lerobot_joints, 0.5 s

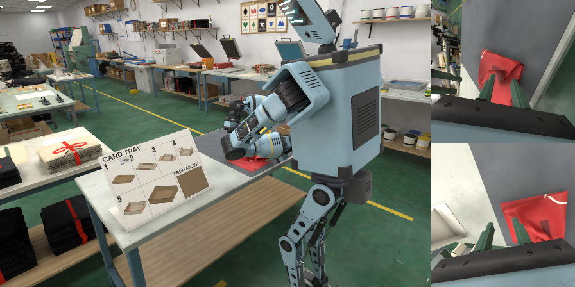R joints 72 -6 -72 62 -111 81 63, 444 139 900, -12 30 -94, -5 -95 -30, 40. L joints 56 18 -113 123 -14 -107 18, 284 43 843, 78 -2 -62, -62 0 -78, 33. Torso joints 505. Base. Camera -513 1046 1474, 71 -58 -40, -65 -76 -5
{"right_j1.pos": 71.7, "right_j2.pos": -6.5, "right_j3.pos": -71.9, "right_j4.pos": 61.8, "right_j5.pos": -110.6, "right_j6.pos": 80.9, "right_j7.pos": 63.3, "right_grip.pos": 36, "left_j1.pos": 55.7, "left_j2.pos": 18.3, "left_j3.pos": -113.1, "left_j4.pos": 123.1, "left_j5.pos": -14.0, "left_j6.pos": -107.2, "left_j7.pos": 18.3, "left_grip.pos": 30, "t1.pos": 504.7, "forward.pos": 0.0, "left.pos": 0.0, "turn_left.pos": 0.0}

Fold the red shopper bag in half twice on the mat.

{"right_j1.pos": 71.7, "right_j2.pos": -6.5, "right_j3.pos": -71.9, "right_j4.pos": 61.8, "right_j5.pos": -110.6, "right_j6.pos": 80.9, "right_j7.pos": 63.3, "right_grip.pos": 36, "left_j1.pos": 56.5, "left_j2.pos": 17.8, "left_j3.pos": -111.5, "left_j4.pos": 121.1, "left_j5.pos": -12.7, "left_j6.pos": -105.3, "left_j7.pos": 17.4, "left_grip.pos": 30, "t1.pos": 504.8, "forward.pos": 0.0, "left.pos": 0.2, "turn_left.pos": 0.0}
